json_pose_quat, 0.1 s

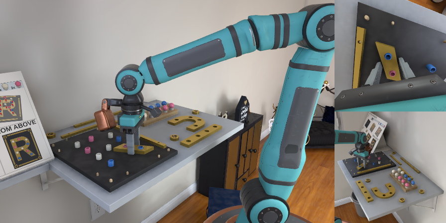R 447 229 29, 0 0 -100, -36 93 0, 46. Camera -68 849 437, 50 -80 -33, -85 -53 1
{"arm": {"position": [0.447, 0.229, 0.029], "rotation": [0.001, 0.183, -0.983, 0.000], "gripper": 0.046}}

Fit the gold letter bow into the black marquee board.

{"arm": {"position": [0.447, 0.230, 0.034], "gripper": 0.052}}
